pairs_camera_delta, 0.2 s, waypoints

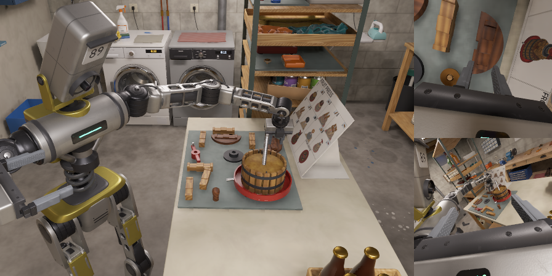R -320 72 688, 69 -32 64, 68 58 -45, 110. L 295 13 1437, 2 62 78, 100 1 -3, 37. Base. Camera 836, 0 -85 -53

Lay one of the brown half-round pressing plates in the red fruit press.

R: position x=+0 y=+0 z=+0 | L: position x=+0 y=-1 z=+0 | base forward=+0 left=+0 turn_left=+0.0
